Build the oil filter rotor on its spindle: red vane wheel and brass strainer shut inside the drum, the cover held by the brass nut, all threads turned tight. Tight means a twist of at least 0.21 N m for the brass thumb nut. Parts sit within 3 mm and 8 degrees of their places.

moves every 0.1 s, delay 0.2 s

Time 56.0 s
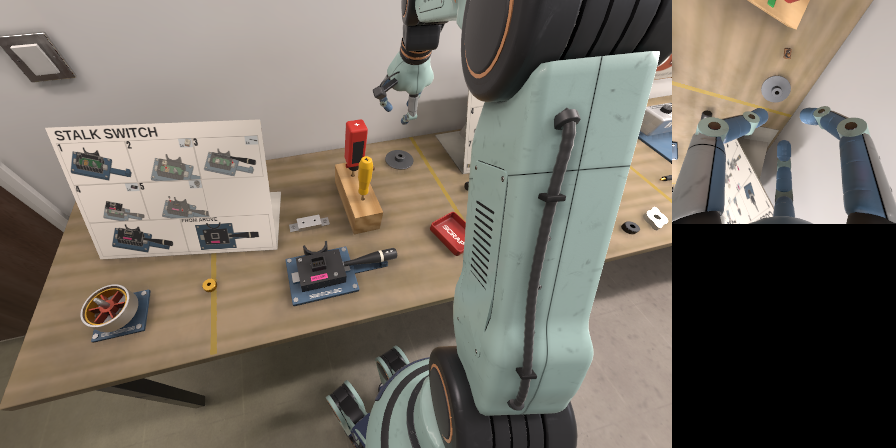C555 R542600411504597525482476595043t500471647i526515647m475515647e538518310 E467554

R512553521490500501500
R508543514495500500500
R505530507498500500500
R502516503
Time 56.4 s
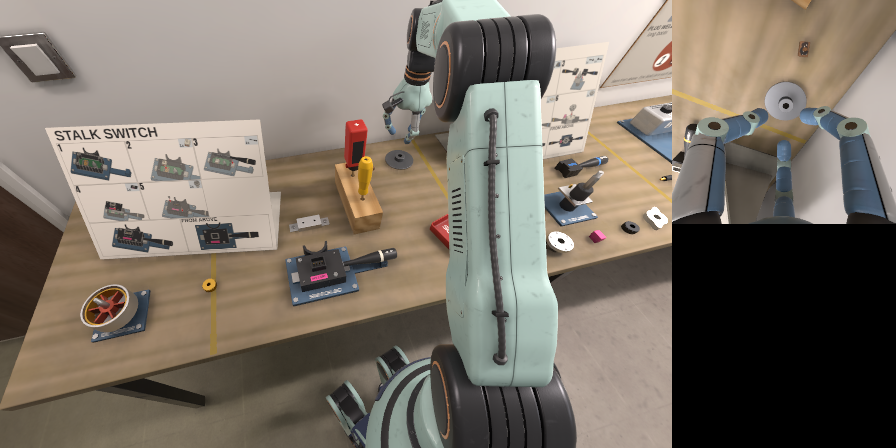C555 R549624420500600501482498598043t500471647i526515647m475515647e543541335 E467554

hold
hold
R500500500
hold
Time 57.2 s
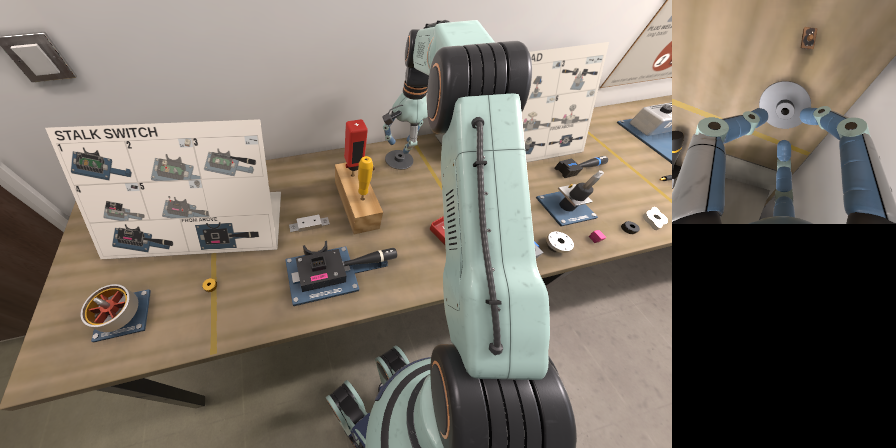C554 R550633423500600500482500598043t500471647i526515647m475515647e544547339 E467554

R500525501
R500513500
hold
R500500500
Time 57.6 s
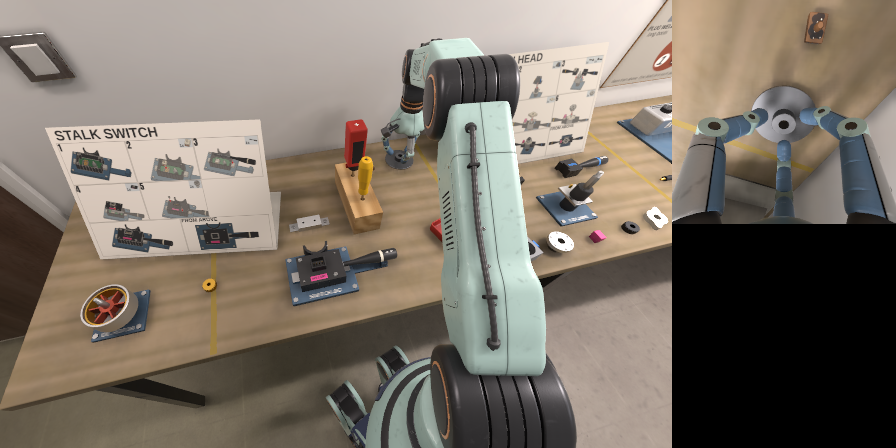C555 R550644423500600500482500598043t500471647i526515647m475515647e544552342 E467554

hold
Rt500505500i495498500m504497500
hold
Rt500506500
Rt500505500i496497500m504498500
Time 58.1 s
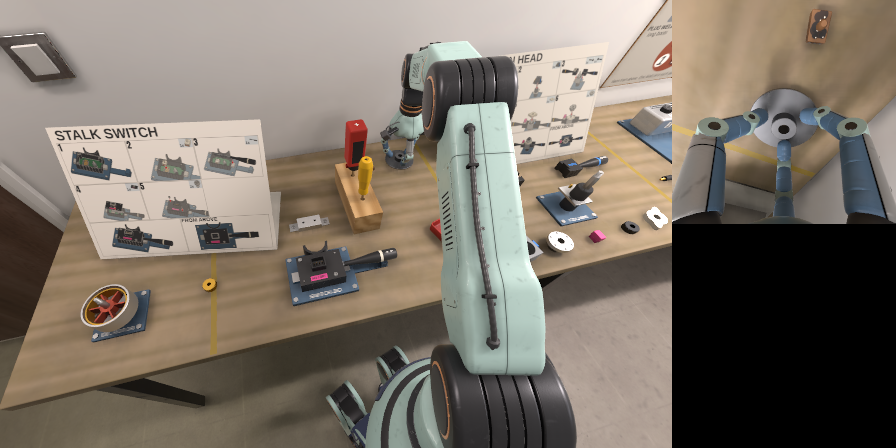C554 R550645423500600500482500598042t500471647i525514647m475515647e544552342 E467554

Rt500505500i496497500m504498500
Rt500505500i496497500m504498500
Rt500500499i495497500m504498500
Rt500499500i499500500m504498500
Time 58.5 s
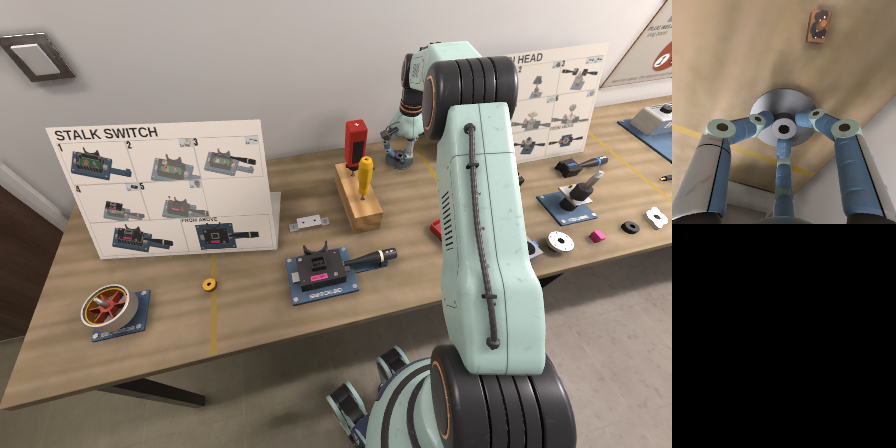C554 R550645423500600500482500598029t500478647i520511647m480511647e544552342 E467554

Rt500510496i489494495m511494495
Rt500523489i473485482m526485483
Rt500527485i469482477m530483477
Rt500524486
R500496499i470484479
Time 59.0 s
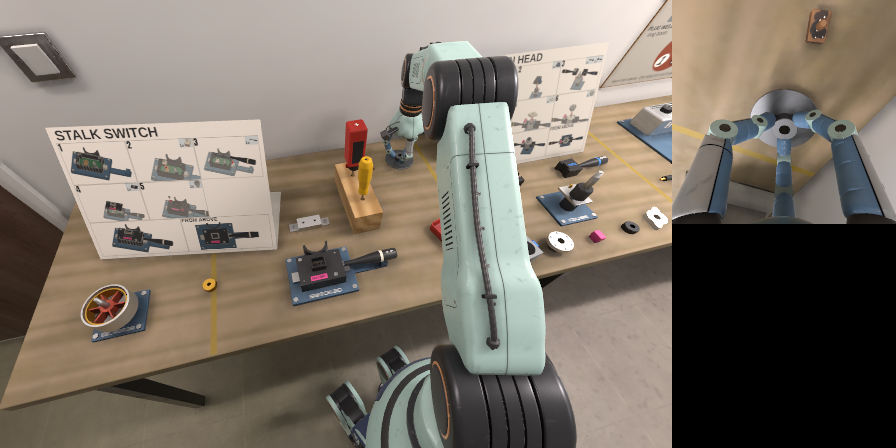C554 R550645423500600500482500598023t500481646i517510647m483510647e544552342 E467554

R500485497t500523487m529482479
R500473493i470485479
R500463481
R501460468t500526485i466483475m532480475
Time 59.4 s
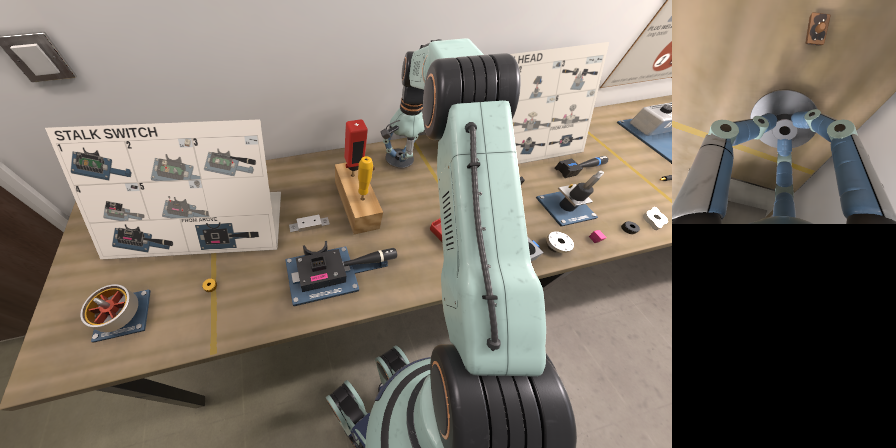C555 R550643423500600500482500598021t500482646i517509646m484510646e544550341 E467554

R502462456t500529481i463481470m535478470
R503468447t500532479i461480466m538477466
R503475442
R503480440i461480466m538477465
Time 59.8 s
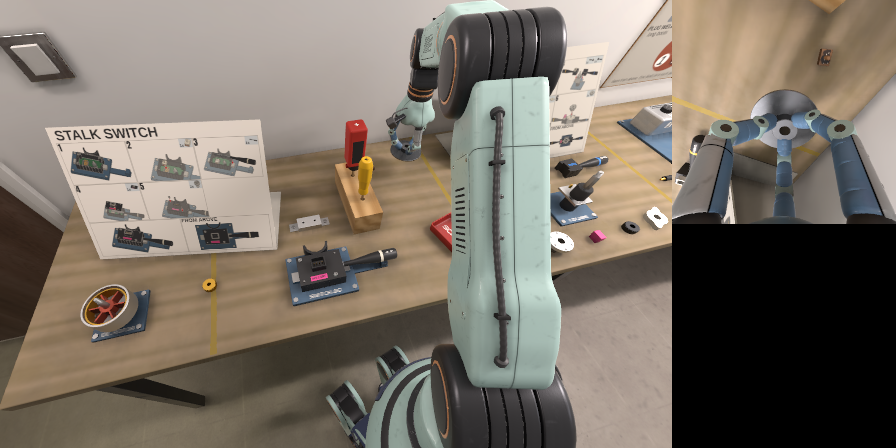C554 R551627411500600501482499598021t500482646i517509646m483510646e543533329 E467554

R501484437
R498488436
R493492436
R487495439
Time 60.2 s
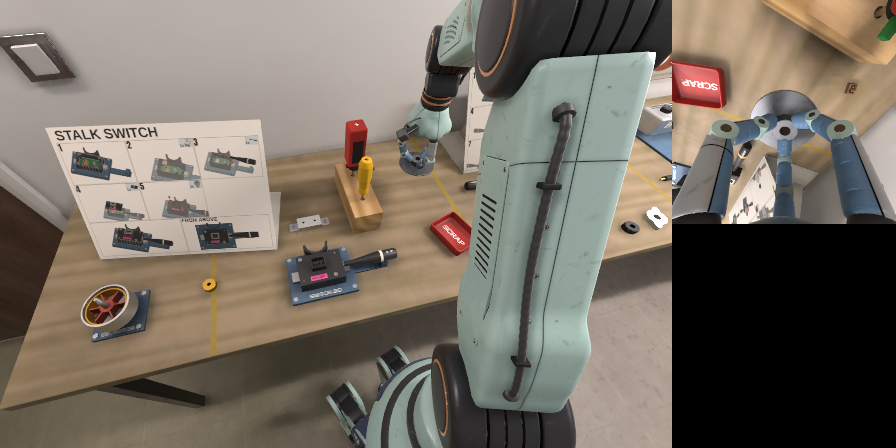C554 R552618386500600501482499598021t500483645i517509646m483510646e541516308 E467554

R478497442i460481466
R470498446
R461500452499501500500
R453501457m538477466
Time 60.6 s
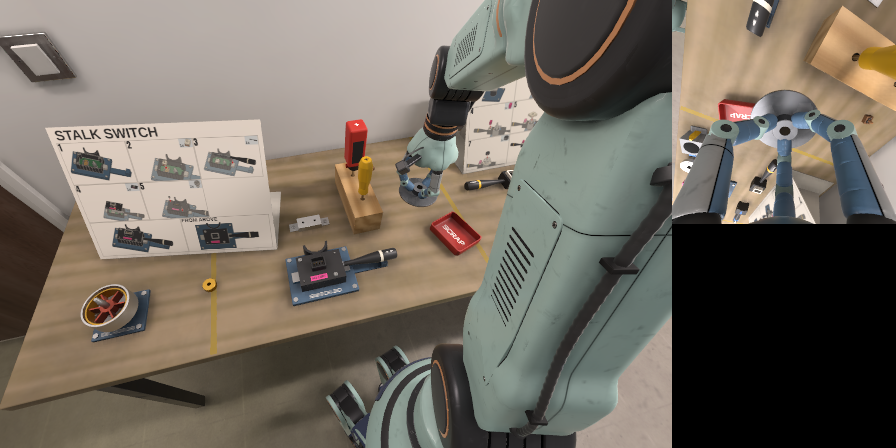C554 R546615359500600501482499598021t500483645i516509646m483510646e538506285 E467554

R448502465
R444502471499501501500
R442502477
R440502482
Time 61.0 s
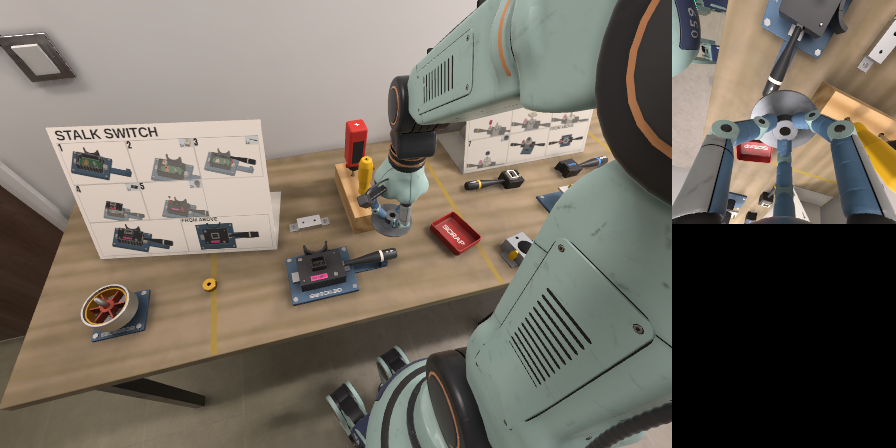C554 R524616340501600501484499599021t500483645i516509646m483510646e538503269 E467554

R439502486
R438502488i460482466
R436501489
R437501491
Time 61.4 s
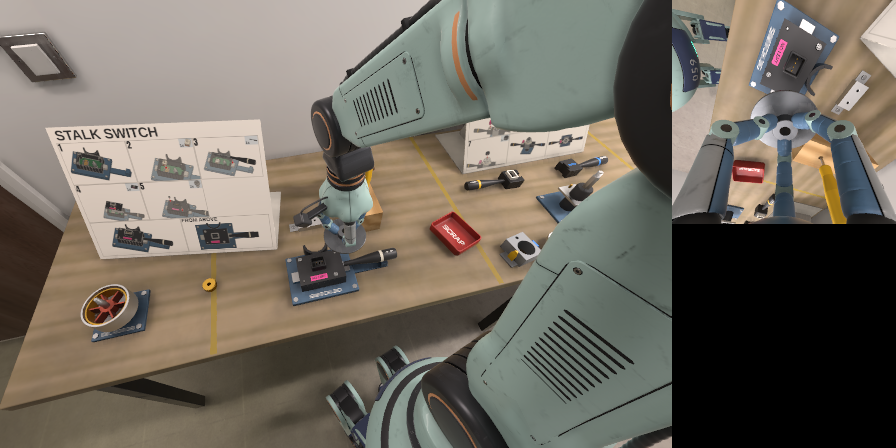C554 R502616332501600500484500599021t500483645i516509646m483510646e538503271 E467554

R435501493
R436501493500500501500
R435501493
R436500493
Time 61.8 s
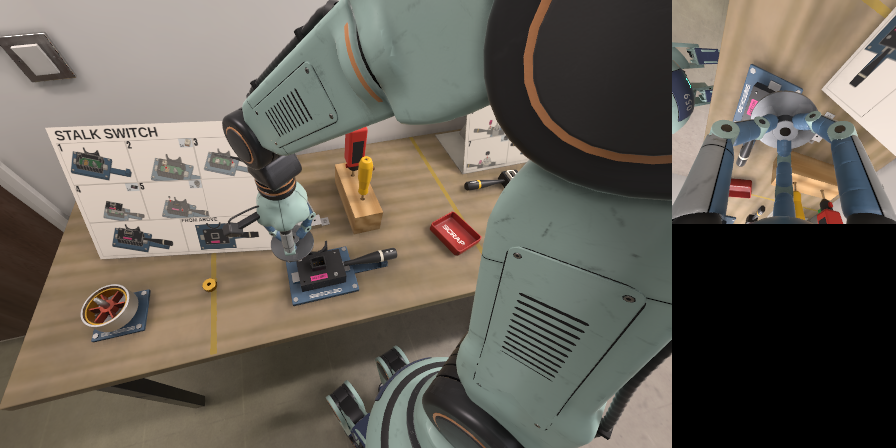C554 R475617328501600500484500599021t500484645i515511646m483510646e529506280 E467554

R435500493
R436501493
R437501491t500530480i462480468m540478466
R437501488
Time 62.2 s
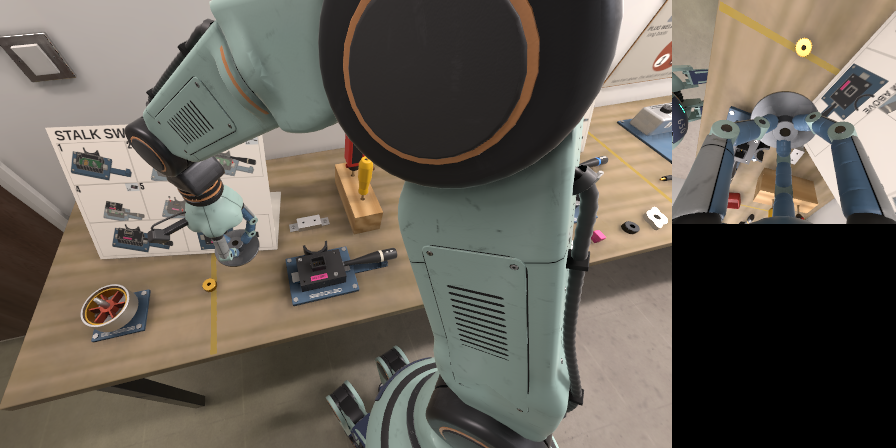C554 R447617325501600500484500599021t500484645i515511645m482510646e513512287 E467554

R437502485i463479468m541479465
R440503482500501501500
R442503478
R446504475
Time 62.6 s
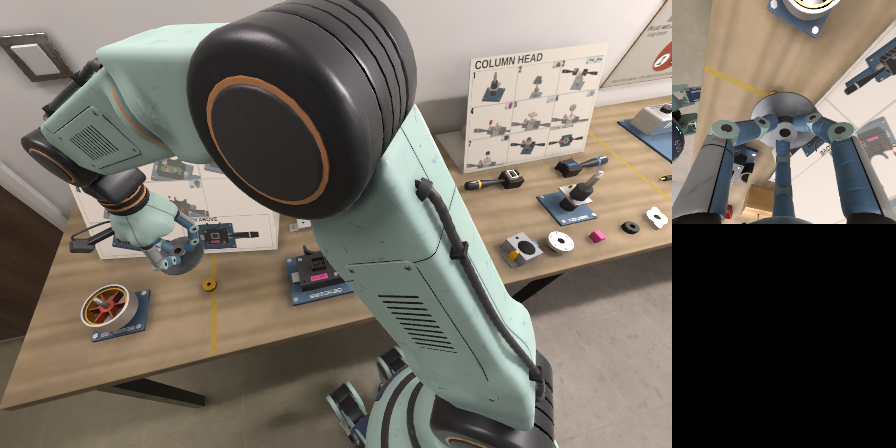C554 R420617321501600500484500599021t500484645i514512645m481510646e495523289 E467554

R459504477t499530480m542480464
R471504482
R485502490
hold
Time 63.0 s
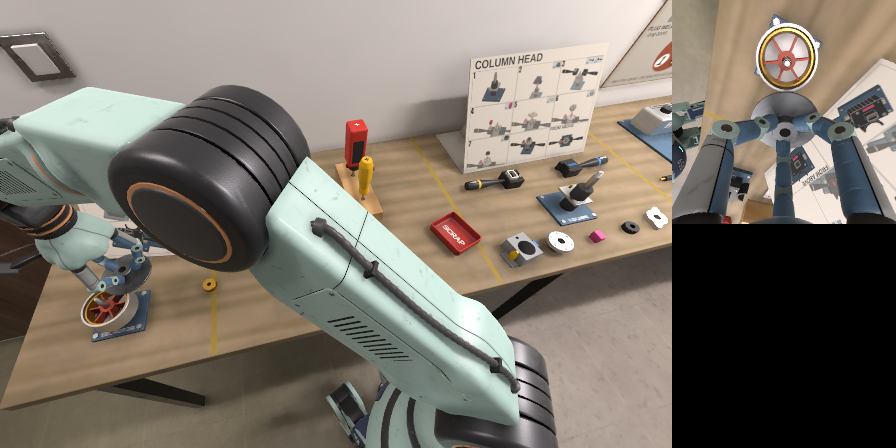C554 R399619311501600500485500599021t500484645i514512645m481510646e480536287 E467554

hold
R499500499
R491501493
R484502486501500499500
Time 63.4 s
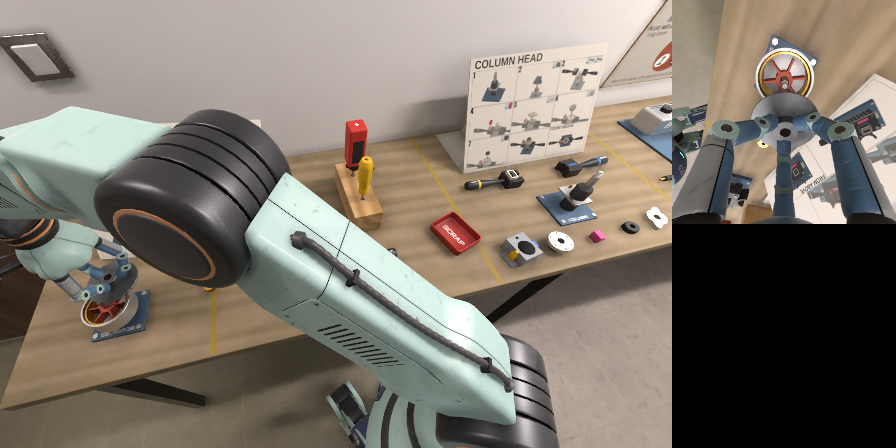C554 R395620308500600500485500599021t500484645i514511645m482510646e477538286 E467554

R481504484502500498500
R482506485502500498500t499529480i463478468m542480464
R489509491t499529481
R496511497
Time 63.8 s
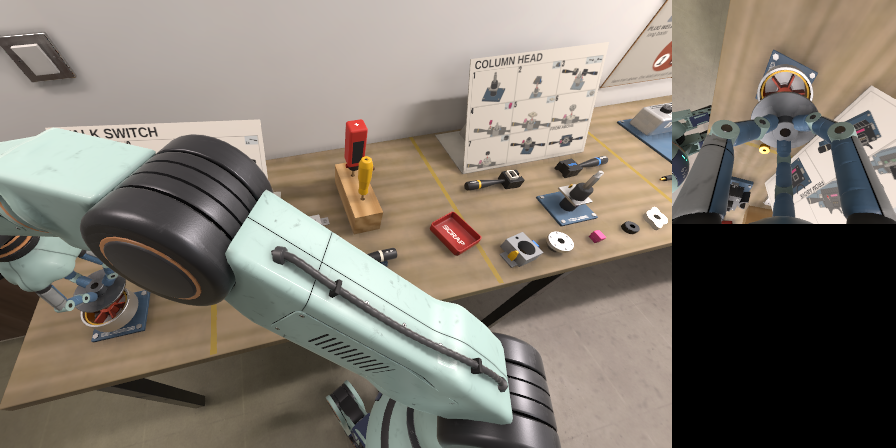C554 R389621304502600501485499599021t500484645i514511645m482510646e472543283 E467554

R499511500
R500511500
R500512500t499529481m542479462
R500512500t499529481i462480468m542478462
